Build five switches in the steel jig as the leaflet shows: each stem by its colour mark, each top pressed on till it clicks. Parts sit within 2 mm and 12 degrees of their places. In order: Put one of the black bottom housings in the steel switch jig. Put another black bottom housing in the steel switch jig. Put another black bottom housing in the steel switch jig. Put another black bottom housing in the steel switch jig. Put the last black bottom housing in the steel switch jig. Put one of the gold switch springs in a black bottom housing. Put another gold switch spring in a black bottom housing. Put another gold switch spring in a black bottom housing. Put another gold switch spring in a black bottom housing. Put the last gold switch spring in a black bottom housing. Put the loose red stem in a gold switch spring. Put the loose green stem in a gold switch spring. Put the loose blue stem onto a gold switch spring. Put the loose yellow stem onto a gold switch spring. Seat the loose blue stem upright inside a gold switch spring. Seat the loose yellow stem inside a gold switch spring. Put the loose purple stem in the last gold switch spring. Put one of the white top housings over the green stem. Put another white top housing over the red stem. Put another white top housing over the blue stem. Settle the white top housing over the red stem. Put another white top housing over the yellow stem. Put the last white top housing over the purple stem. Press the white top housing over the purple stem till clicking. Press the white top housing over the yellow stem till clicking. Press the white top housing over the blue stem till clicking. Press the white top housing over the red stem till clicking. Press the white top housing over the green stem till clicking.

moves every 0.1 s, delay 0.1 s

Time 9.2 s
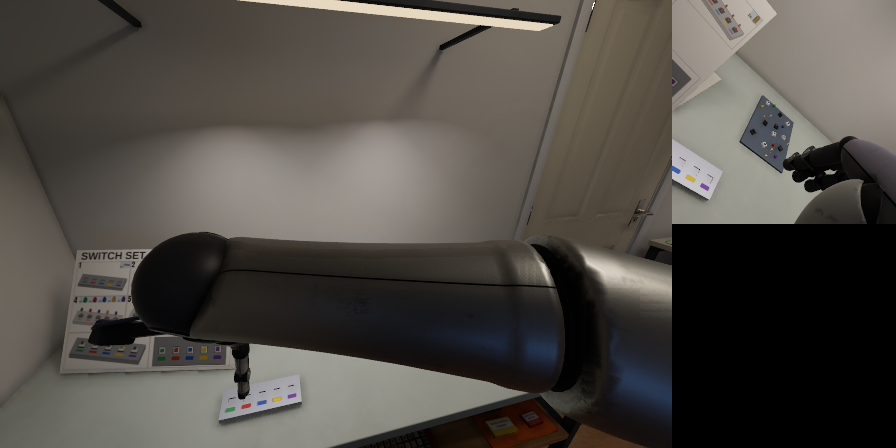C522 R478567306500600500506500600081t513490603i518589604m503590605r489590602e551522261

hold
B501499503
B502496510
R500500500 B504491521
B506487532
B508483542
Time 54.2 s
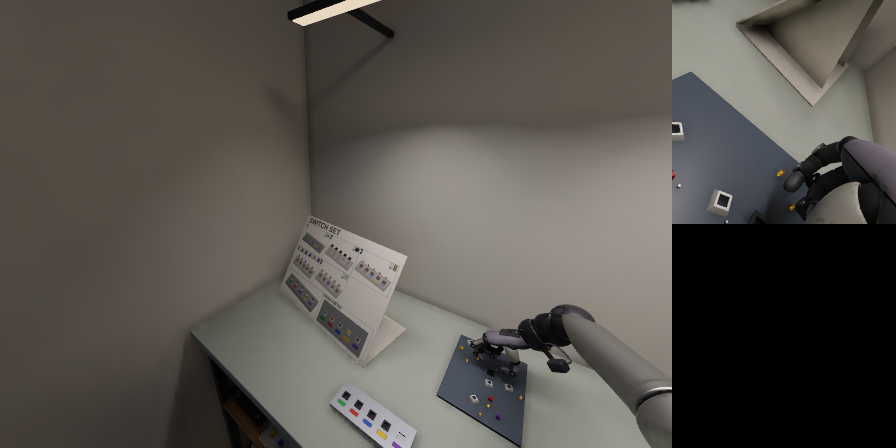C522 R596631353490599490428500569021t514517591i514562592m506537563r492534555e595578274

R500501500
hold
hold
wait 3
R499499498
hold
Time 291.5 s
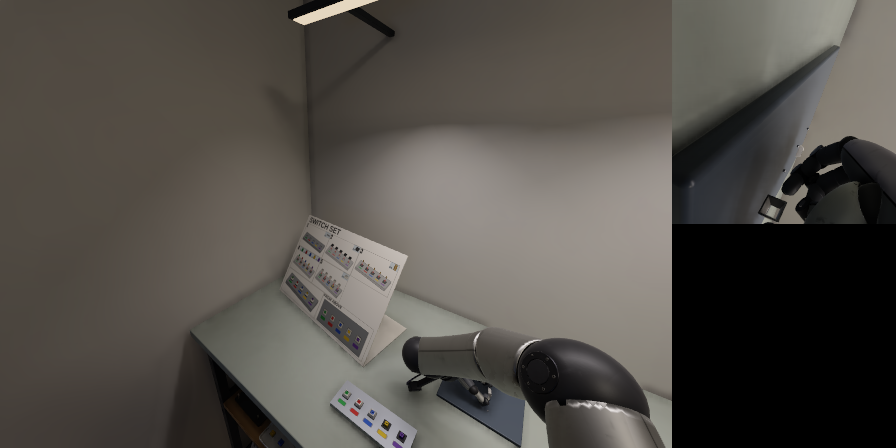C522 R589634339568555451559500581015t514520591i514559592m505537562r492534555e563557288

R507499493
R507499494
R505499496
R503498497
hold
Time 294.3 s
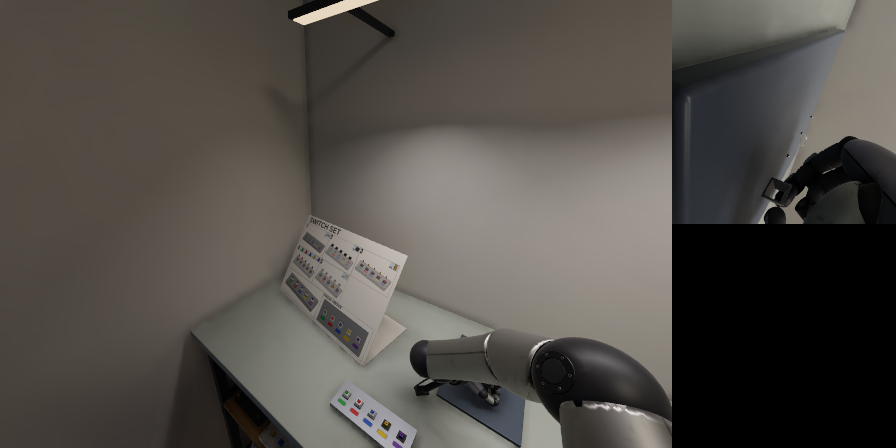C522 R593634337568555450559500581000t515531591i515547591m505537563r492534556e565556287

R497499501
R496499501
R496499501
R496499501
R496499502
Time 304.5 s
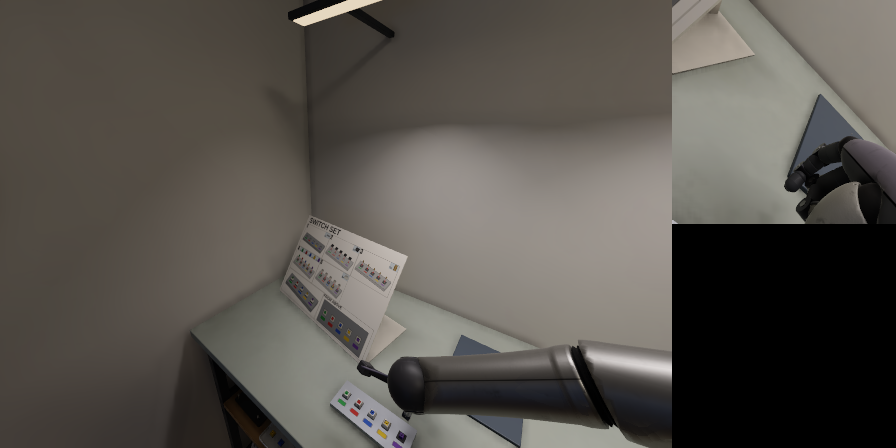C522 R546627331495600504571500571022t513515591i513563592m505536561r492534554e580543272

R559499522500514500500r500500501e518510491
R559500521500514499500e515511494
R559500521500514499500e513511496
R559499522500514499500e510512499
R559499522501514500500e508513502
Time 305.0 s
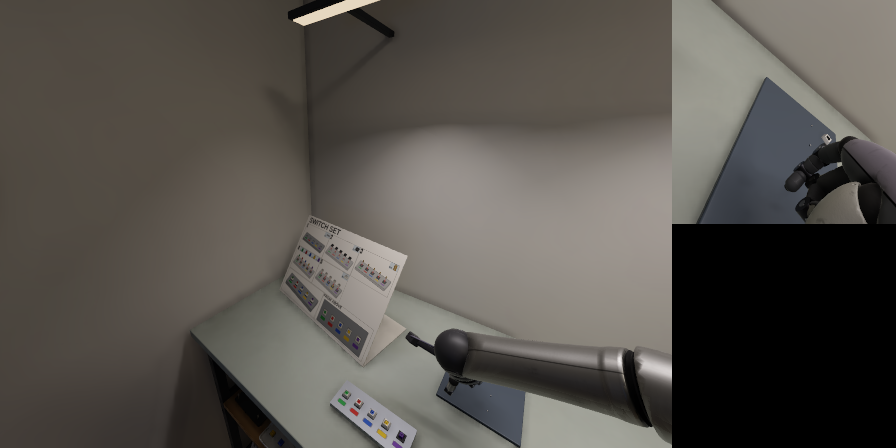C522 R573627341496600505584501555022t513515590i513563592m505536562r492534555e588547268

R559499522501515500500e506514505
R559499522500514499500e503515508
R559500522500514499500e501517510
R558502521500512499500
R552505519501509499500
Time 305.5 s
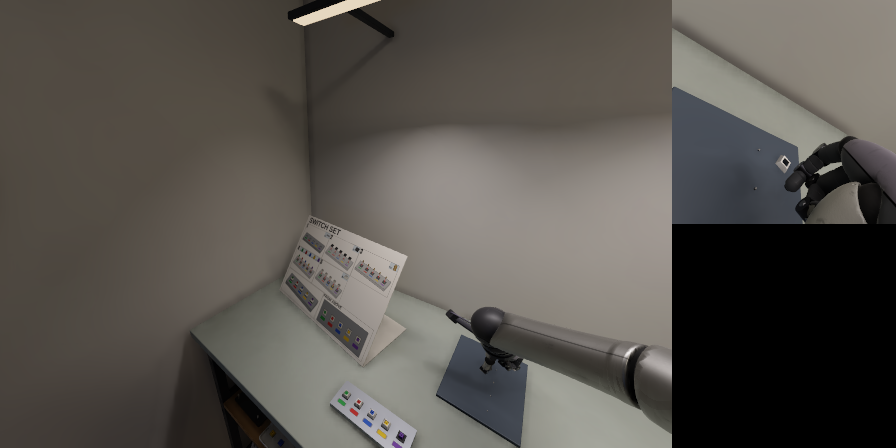C522 R599628351497600505593501536022t513515590i513563592m505536562r492534555e590554270

R544509516501505499500
R530511511
R517511506
R507507503
hold
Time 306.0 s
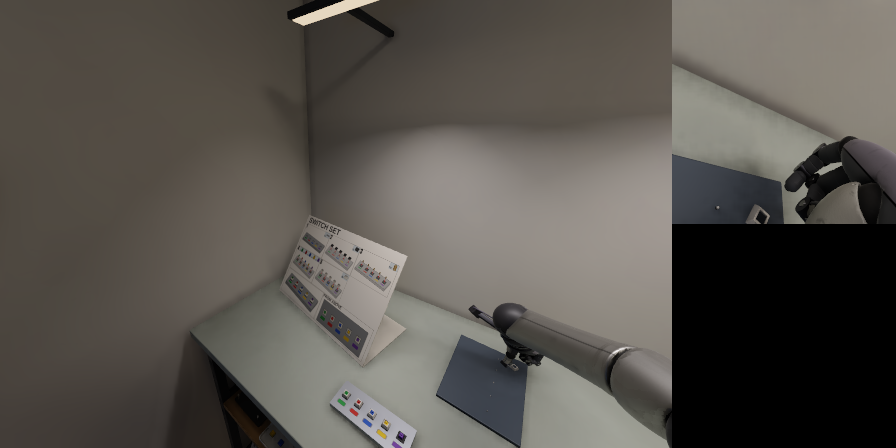C522 R614632357498600506595500530022t513515590i513563592m505536562r492534555e589561275

hold
hold
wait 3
R498498498
hold
hold
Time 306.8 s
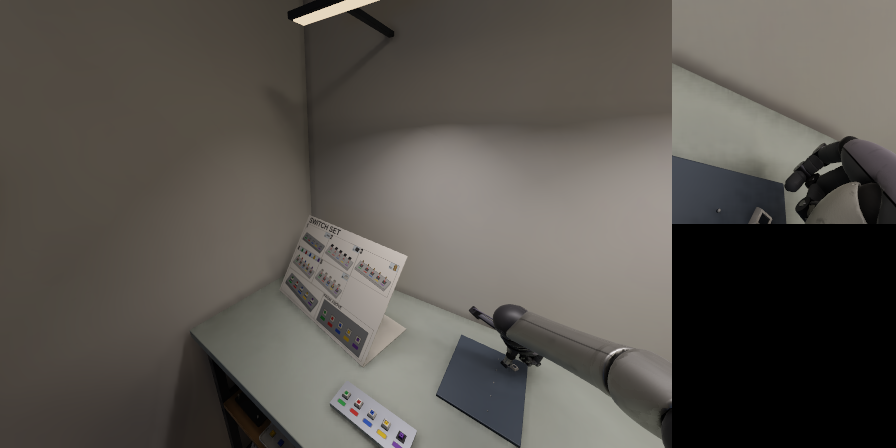C522 R614632357498600506595500530022t513515590i513563592m505536562r492534555e589562276

hold
hold
R499503499t501505500i501495500
R500508499
R500511498i501495500
R499510499i500495500
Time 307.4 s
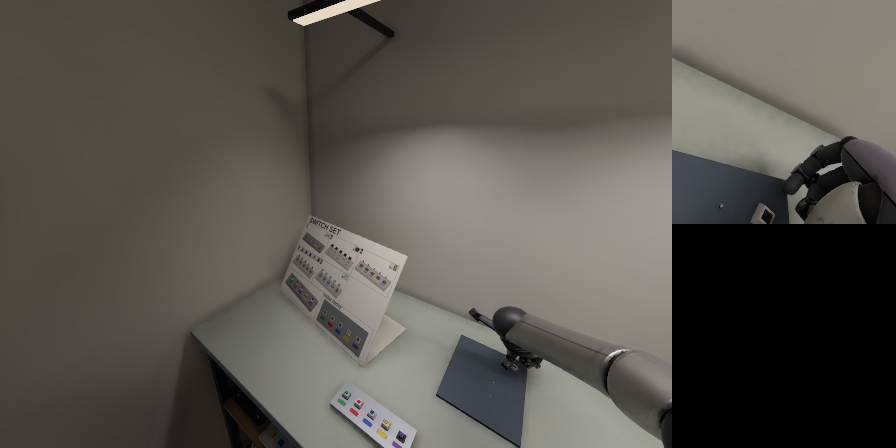C522 R614634357498600506595500530016t514519591i514559592m505536562r492534555e589562276

R499506499t500502500i500495500
R499503499i500495500
R499501499t501503500i501495500
Rt501503500i501495500
Rt501504500i501495500
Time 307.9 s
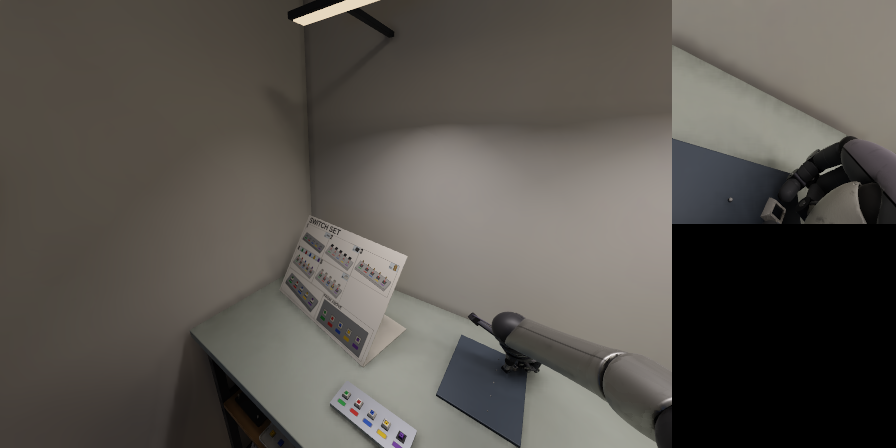C522 R614637357498600506595500530009t514523591i515552592m505536562r492534555e589564276

Rt500504500i500495500
Ri500495500
Rt500499500i500499500
Rt500502498i501497498m500500499r500500499
Rm500500497r500500497
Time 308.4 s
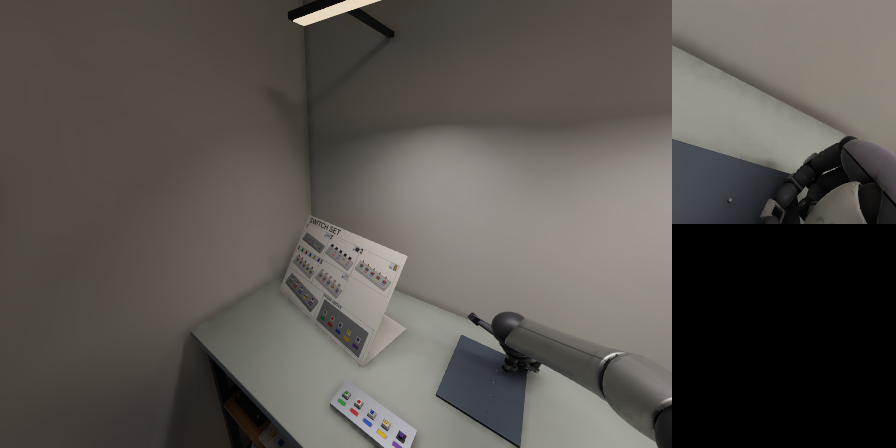C522 R614637357498600506595500530005t515525591i515548592m505536562r492534555e589564276

Rt500504498i500496498
Ri500496498m500500497
R499498500m500500497r500500498
R499496500
R499492500m500500498r500501498
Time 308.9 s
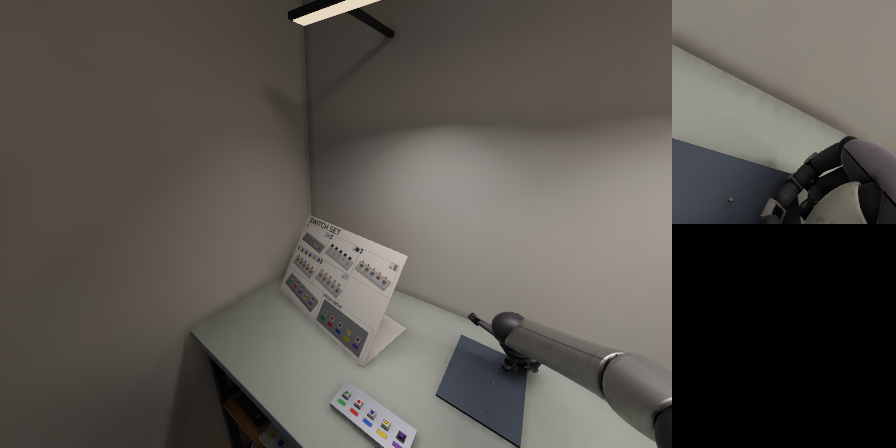C522 R614637357498600506595500530005t515525591i515548592m506537557r492534552e589564276

R498486498
R492481495e505491491
R483477491500499500500e505485488
R468479485500497500500e505480485
R455484479500494500500e505476482
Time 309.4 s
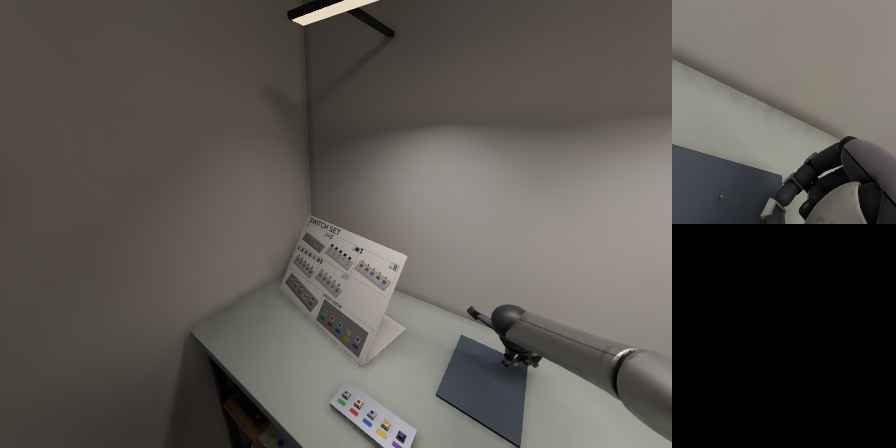C522 R611630355498600506595500530005t515525591i515548592m506537556r492535550e590560274

R446490475500490500500e505478482
R442494473500488500500
R441497472499486500500
R441499472499485500500
R441499472499485501500e499488491
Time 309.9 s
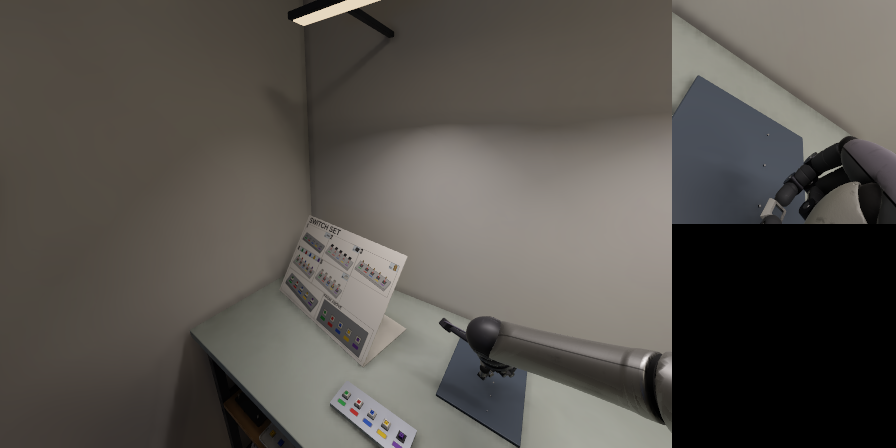C522 R588627344498600506589499545005t515525591i515548592m506537556r492535550e592551267

R441499472500485501500e497490494
R441499472500485501500e495490497
R441500472500485500500e491489501
R440500472500485500500e487489505
R441500472499486500500e484490507
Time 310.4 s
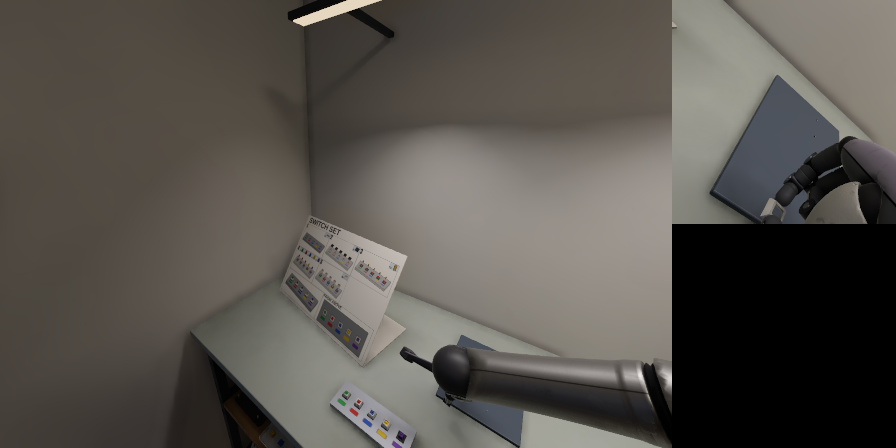C522 R562627332496600505577500564005t515525591i515548592m506537556r492535550e590546265

R442500473499486500500e481490510
R445502474499487500500e479492512
R453506478500491500500
R463509483500495501500
R477511490
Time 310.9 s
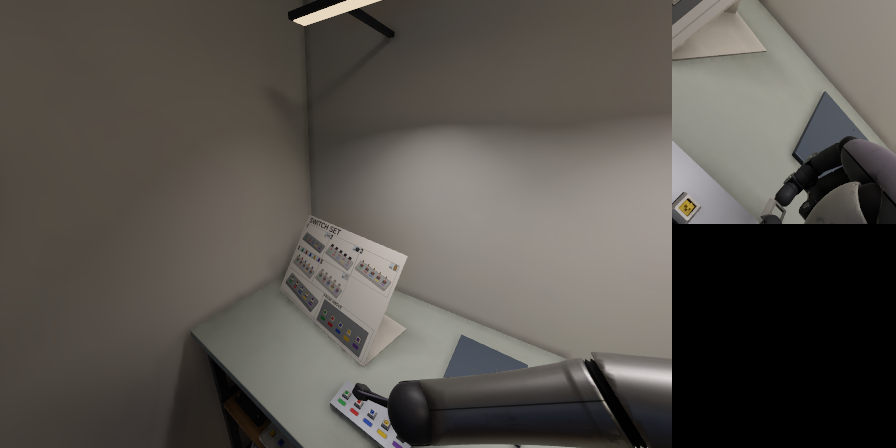C522 R540628321496600504564499577005t515525591i515548592m506537556r492535550e581541269

R489510495
R496507498500499500500
hold
hold
hold
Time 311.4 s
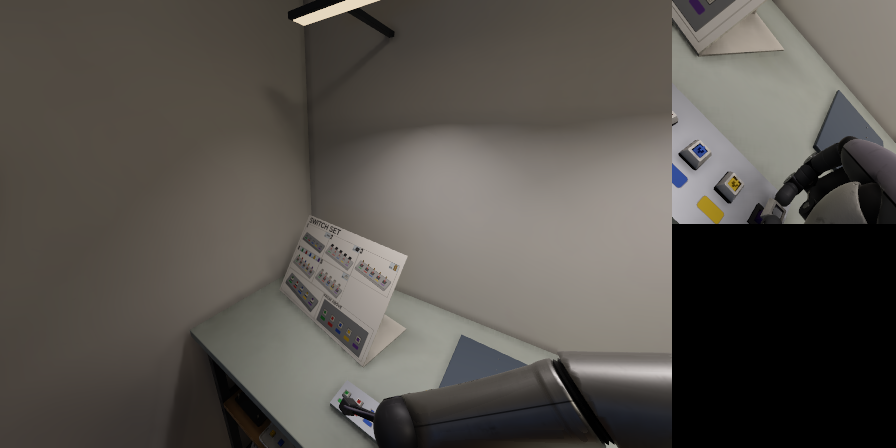C522 R536632319495600504563500578005t515525591i515548592m506537556r492535550e577542273

hold
hold
R500500500
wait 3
R499501500500499500500
R499503500500498500500
R499505500
R499506499
R499505499
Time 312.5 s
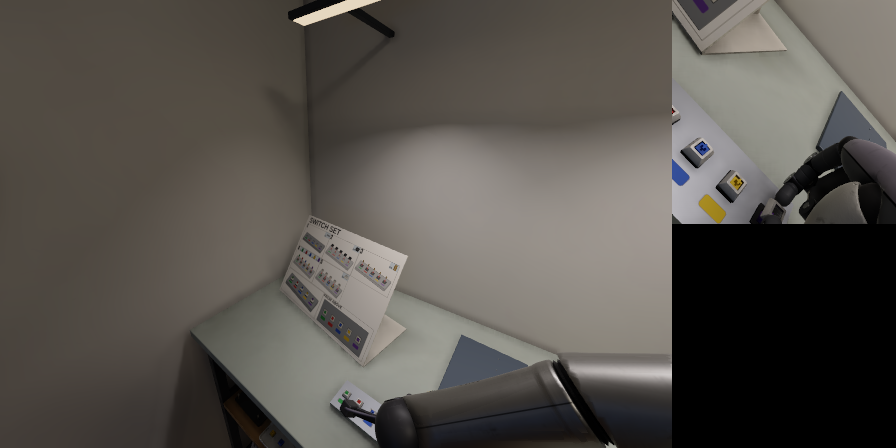C522 R536633319495600504561500579005t515525591i515548592m506537556r492535550e577543273

R499503500
R499502500
hold
hold
hold
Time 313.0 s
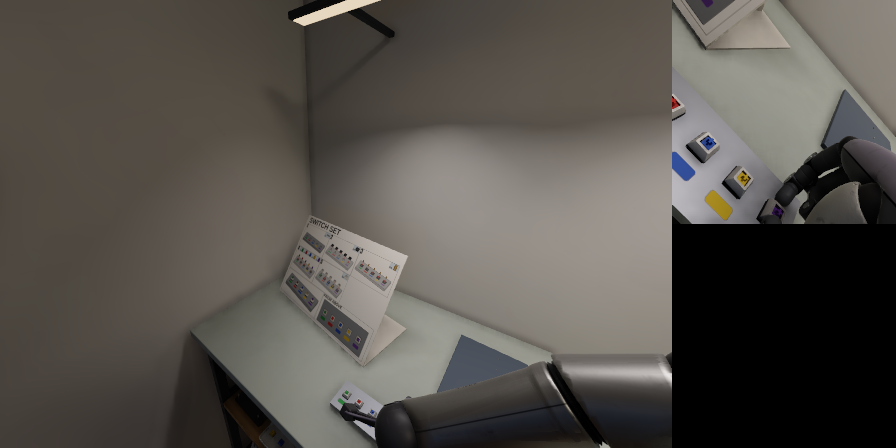C522 R536635319495600504561500579005t515525591i515548592m506537556r492535550e577543274

R499499499
hold
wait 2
Rt500502499i501496498r500500499
R499499500499500499500t500501500i500499500r500500499
R499497500t500499500i500501500r500500501
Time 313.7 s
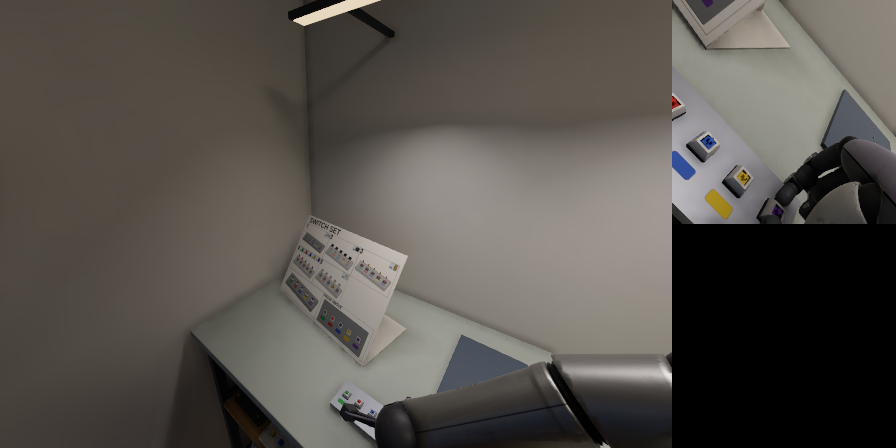C522 R536634319495600504561500579005t515525591i515548592m506537556r492535550e577543274

R499495499500501500500t500498500i500502500r500500501
R499495499501504501500t500496500i500504500
R499496499501507501500t500495500i499509500m500500503r500500502
R499497500500512500500t500498500m500500504r500499503
R499497500500517500500m500500505r500499504
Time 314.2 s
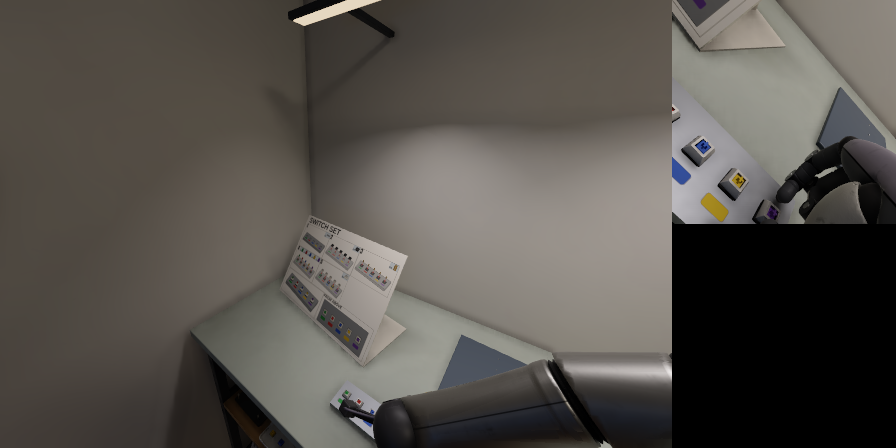C522 R536633319495600504564500577011t515521591i515553592m506536557r492535551e576542274

R499497500500520499500i500501500e488502509
R498496499500521500500m500500502r500500502
R499496499500521500500
R499496499500521500500m500500501
R498497498500521500500
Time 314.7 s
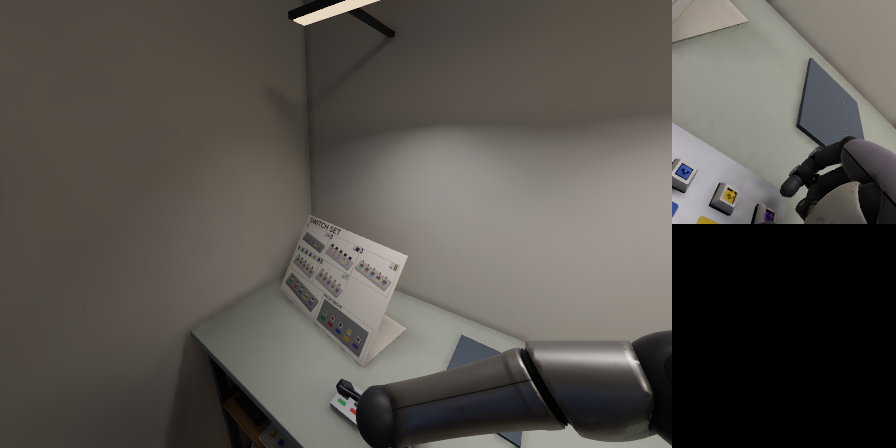C522 R536632319496600505583500556013t515521591i515557592m506536562r492534555e572543277

R498498498500521500500
R497498498500521500500e489504508
R498499498500521499500
R498499498500517499500
R498500498500513500500
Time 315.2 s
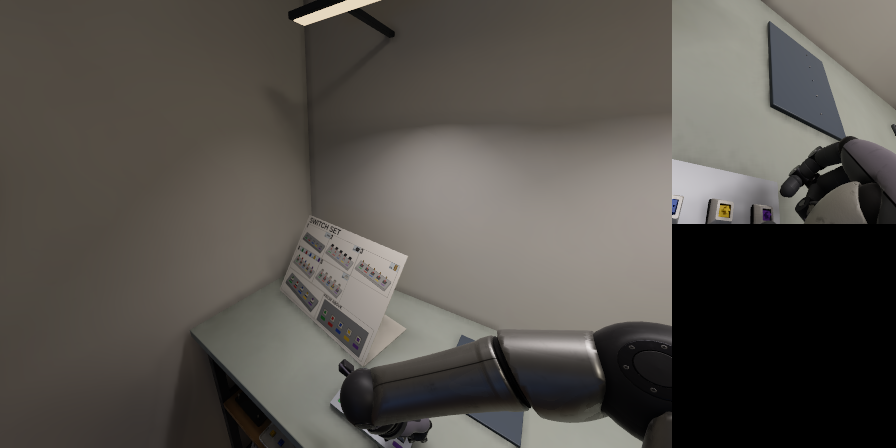C522 R535631318498600506596500527013t515521591i515557592m506536562r492534555e566544280

R498499499500508500500
hold
hold
hold
Rt500504500i500495500
